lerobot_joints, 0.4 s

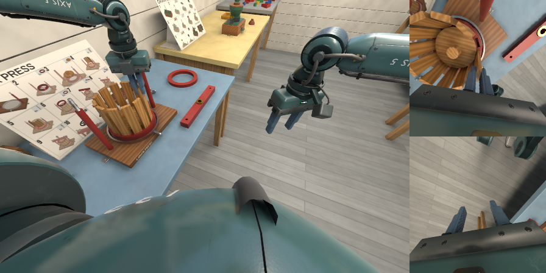R joints 106 34 -104 102 -78 82 -143, 447 -120 899, 0 1 -100, -49 87 0, 54. L joints -46 135 32 89 -58 71 42, 492 350 918, -1 0 -100, 33 -94 -1, 9. Torso joints 298. Base. Head 14 51. Camera 103 19 1220, 61 16 -77, 25 -97 0
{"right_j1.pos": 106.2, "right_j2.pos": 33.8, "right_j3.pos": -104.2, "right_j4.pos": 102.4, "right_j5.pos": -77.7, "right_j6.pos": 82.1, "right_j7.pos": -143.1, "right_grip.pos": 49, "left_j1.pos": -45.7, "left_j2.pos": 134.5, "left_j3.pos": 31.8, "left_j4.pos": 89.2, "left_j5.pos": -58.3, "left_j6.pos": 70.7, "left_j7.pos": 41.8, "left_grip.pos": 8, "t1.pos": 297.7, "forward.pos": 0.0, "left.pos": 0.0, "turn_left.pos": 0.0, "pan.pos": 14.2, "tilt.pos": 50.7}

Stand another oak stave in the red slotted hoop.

{"right_j1.pos": 106.2, "right_j2.pos": 33.8, "right_j3.pos": -104.2, "right_j4.pos": 102.4, "right_j5.pos": -77.7, "right_j6.pos": 82.1, "right_j7.pos": -143.0, "right_grip.pos": 49, "left_j1.pos": -48.1, "left_j2.pos": 134.5, "left_j3.pos": 30.9, "left_j4.pos": 89.9, "left_j5.pos": -59.4, "left_j6.pos": 67.2, "left_j7.pos": 42.3, "left_grip.pos": 0, "t1.pos": 297.7, "forward.pos": -0.1, "left.pos": 0.0, "turn_left.pos": 0.0, "pan.pos": 14.2, "tilt.pos": 50.7}
